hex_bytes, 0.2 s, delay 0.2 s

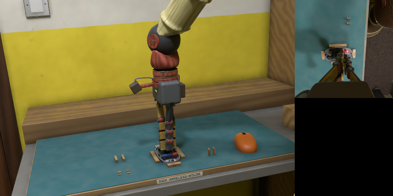R 33 365 804, -1 100 -2, 24 -1 -97, 0. Camera 429, -2 28 96, 100 7 0

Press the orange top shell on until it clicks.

8457FD75A83380578DB26
